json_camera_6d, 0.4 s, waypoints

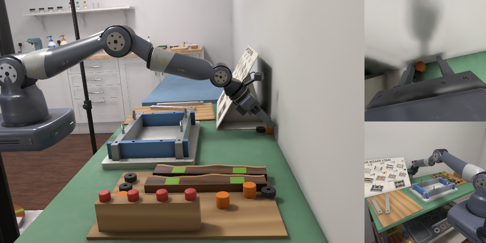R 286 -1 1092, 73 66 16, -5 28 -96, 60. Base. Camera 379, -7 -96 -28
{"arm": {"position": [0.286, -0.001, 1.092], "rotation": [0.678, -0.695, -0.239, -0.046, 0.284, -0.958], "gripper": 0.060}, "base": [0.000, 0.000, 0.000]}

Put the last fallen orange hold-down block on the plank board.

{"arm": {"position": [0.290, 0.009, 1.104], "rotation": [0.681, -0.692, -0.240, -0.047, 0.286, -0.957], "gripper": 0.060}, "base": [0.000, 0.000, -0.001]}
